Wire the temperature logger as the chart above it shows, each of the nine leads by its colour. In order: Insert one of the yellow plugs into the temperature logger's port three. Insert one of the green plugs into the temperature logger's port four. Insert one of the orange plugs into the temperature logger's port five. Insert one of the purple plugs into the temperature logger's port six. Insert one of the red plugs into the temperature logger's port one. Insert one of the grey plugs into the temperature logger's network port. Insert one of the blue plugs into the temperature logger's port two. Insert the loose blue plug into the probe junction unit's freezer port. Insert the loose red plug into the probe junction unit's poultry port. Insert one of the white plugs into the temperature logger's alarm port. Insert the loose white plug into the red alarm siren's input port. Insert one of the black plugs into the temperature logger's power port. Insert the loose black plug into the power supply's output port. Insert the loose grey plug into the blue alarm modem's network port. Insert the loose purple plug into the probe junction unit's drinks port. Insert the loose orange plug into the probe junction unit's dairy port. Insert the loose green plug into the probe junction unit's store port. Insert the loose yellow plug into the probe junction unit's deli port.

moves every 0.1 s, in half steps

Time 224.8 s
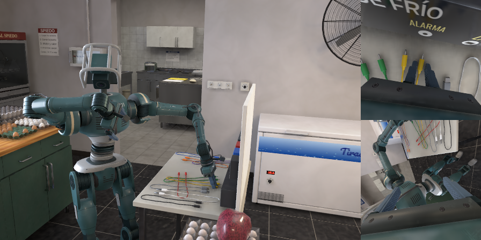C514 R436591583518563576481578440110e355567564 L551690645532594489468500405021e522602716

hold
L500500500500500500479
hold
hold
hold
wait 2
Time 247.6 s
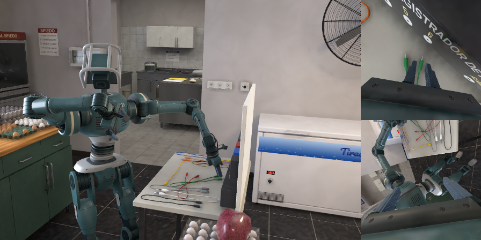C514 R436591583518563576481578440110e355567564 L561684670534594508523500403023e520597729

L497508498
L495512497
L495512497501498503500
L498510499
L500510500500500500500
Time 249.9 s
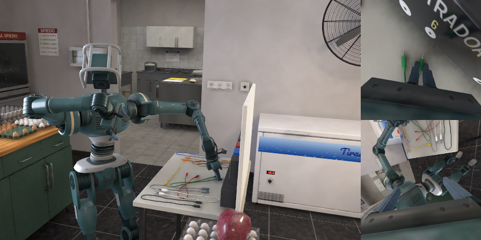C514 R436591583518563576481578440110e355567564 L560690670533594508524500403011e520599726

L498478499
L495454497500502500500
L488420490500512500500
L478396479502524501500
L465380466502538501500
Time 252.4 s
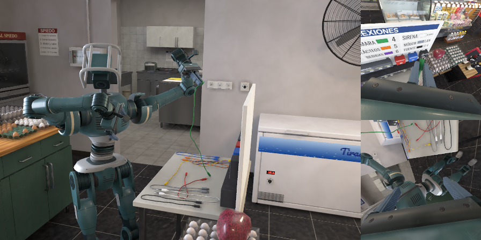C514 R436591583518563576481578440110e355567564 L527550648555560442428500431011e513568733

L499448502489500488500
L496448502489500488500
L496450502488500490500
L498442503487500487500
L497430505484500485500
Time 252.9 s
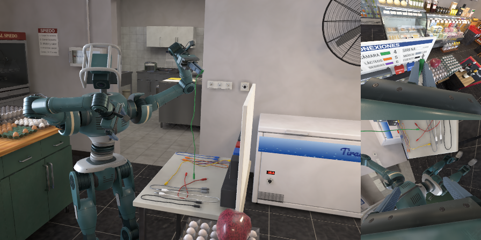C514 R436591583518563576481578440110e355567564 L526533649561546436428500431011e511564733

L494412506480500480500
L493400507476500478500e488474497
L493412507480500480500e487476499
L494436506484498485500
L499466502
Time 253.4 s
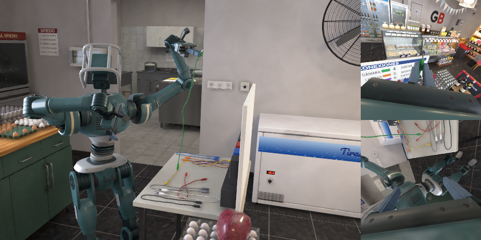C514 R436591583518563576481578440110e355567564 L524512651568524430428500430011e509558732

L500490500
hold
hold
L500500500
hold
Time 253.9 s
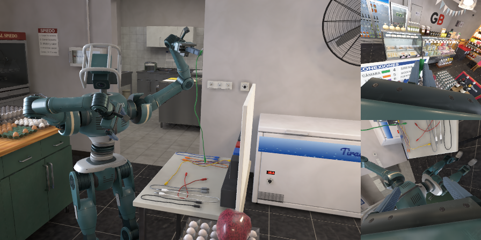C514 R436591583518563576481578440110e355567564 L524512651568524430428500430011e509558731

hold
hold
hold
hold
hold
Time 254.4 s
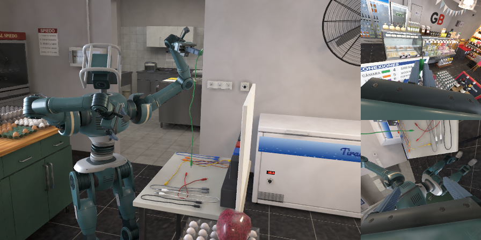C514 R436591583518563576481578440110e355567564 L524512651568524430428500430011e509558731

hold
hold
hold
hold
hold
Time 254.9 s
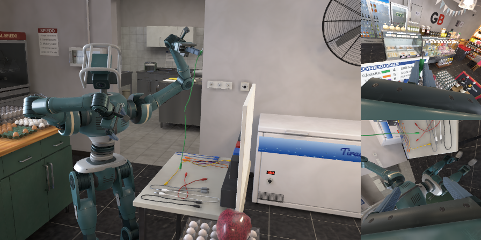C514 R436591583518563576481578440110e355567564 L524512651568524430428500430011e509558731

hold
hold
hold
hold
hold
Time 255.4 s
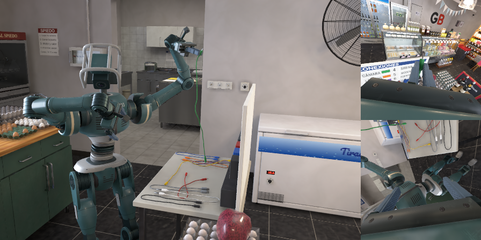C514 R436591583518563576481578440110e355567564 L524512651568524430428500430011e509558731

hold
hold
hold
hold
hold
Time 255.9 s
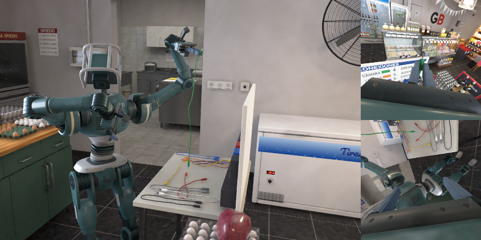C514 R436591583518563576481578440110e355567564 L524512651568524430428500430011e509558731

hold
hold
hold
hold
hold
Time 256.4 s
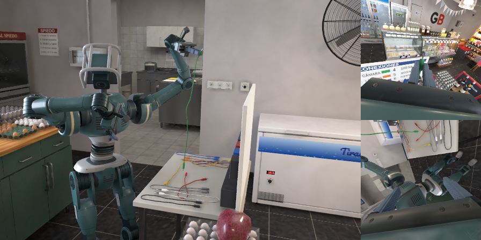C514 R436591583518563576481578440110e355567564 L524512651568524430428500430011e509558731

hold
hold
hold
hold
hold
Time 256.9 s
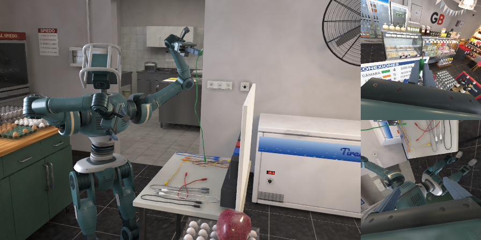C514 R436591583518563576481578440110e355567564 L524512651568524430428500430011e509558731

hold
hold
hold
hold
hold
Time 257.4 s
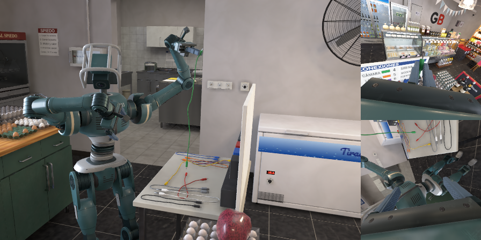C514 R436591583518563576481578440110e355567564 L524512651568524430428500430011e509558731

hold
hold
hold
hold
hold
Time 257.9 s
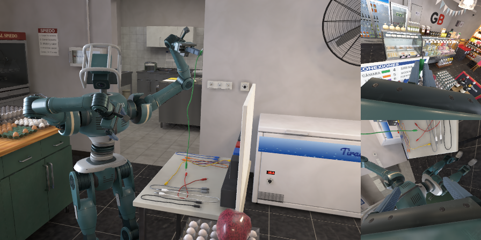C514 R436591583518563576481578440110e355567564 L524512651568524430428500430011e509558731

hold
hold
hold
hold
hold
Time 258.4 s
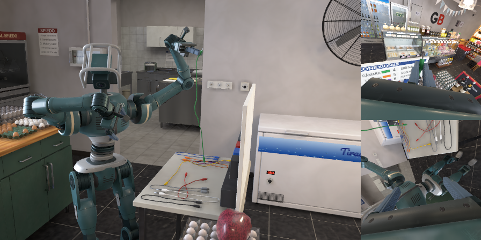C514 R436591583518563576481578440110e355567564 L524512651568524430428500430011e509558731

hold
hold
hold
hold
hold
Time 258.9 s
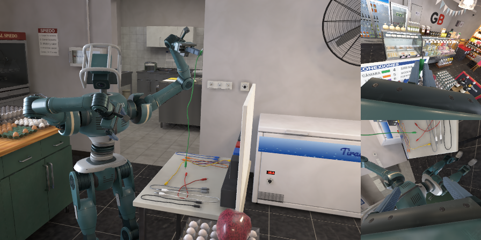C514 R436591583518563576481578440110e355567564 L524512651568524430428500430011e509558731

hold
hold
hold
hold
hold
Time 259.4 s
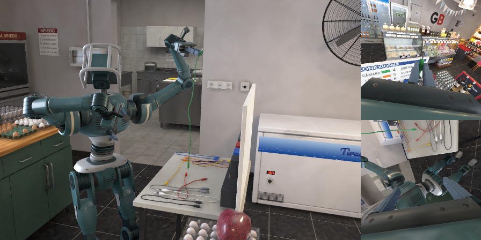C514 R436591583518563576481578440110e355567564 L524512651568524430428500430011e509558731

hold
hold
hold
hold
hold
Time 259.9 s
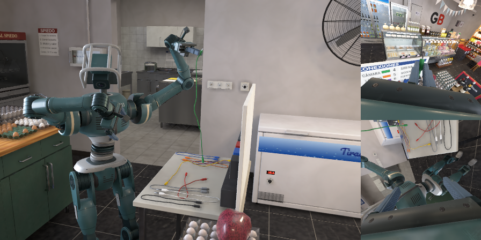C514 R436591583518563576481578440110e355567564 L524512651568524430428500430011e509558731

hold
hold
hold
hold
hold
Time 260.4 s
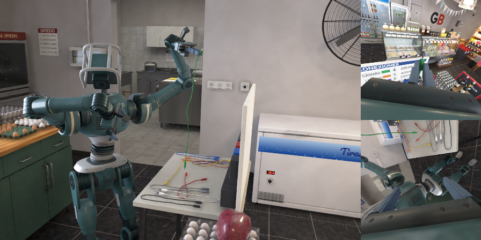C514 R436591583518563576481578440110e355567564 L524512651568524430428500430011e509558731

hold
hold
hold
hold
L489512498502500501500
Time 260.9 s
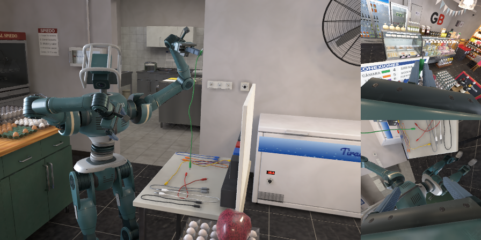C514 R436591583518563576481578440110e355567564 L524512651568524430428500430011e509558731

L479522496503500502500
L470528495504500505500
L467530496504502505500
L467530496
L466530497502500501500
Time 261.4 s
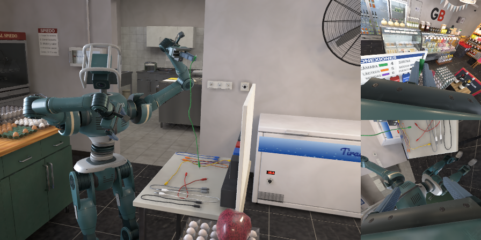C514 R436591583518563576481578440110e355567564 L516520650566527430428500431011e509559732

L466530497
L466530497498500499500
L466530497
L466528497497500498500
L465530499e496500509
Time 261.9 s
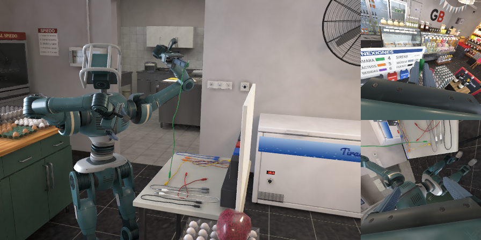C514 R436591583518563576481578440110e355567564 L507528649567525430428500431011e509560733

L469534504498500496500
L478544508498500496500
L493558515497500498500
L525578535497502498500
L557592563
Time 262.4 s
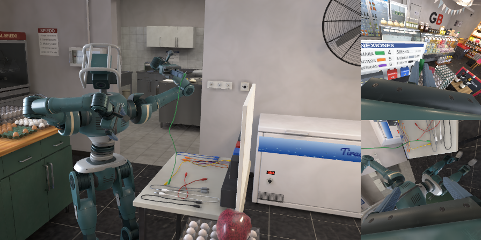C514 R435591583518563576481578440110e355567564 L507544654567521429427500431011e510569740

L579604599507500507500
L584604621516500515500
L553612617526500526500
L511624605537500538500e459590538
L487630582547500545500
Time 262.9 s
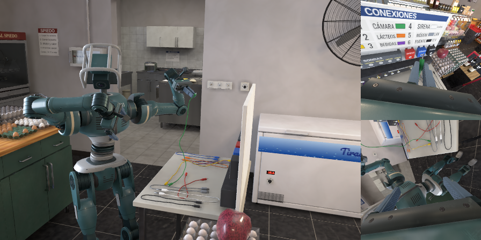C514 R436591584518563576481578440110e355567564 L520571681561545435427500431011e500605761

L484630561551500547500
L489630555548494547500e467508526
L495626556543488544500e451500540
L502620560537484538500e434490550
L508618562531480534500e425484554
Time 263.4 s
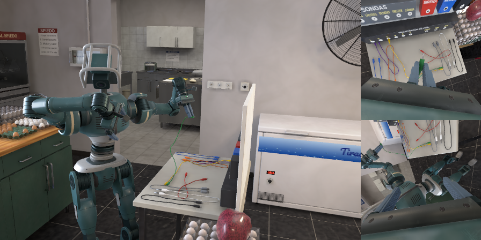C514 R436591583518563576481578440110e355567564 L519608698536588468434500425011e489609770

L518616557522478526500e420478551
L527612551515476517500
L540610542508474510500
L552610531502472504500e467500514
L566606516500472500500e496500502
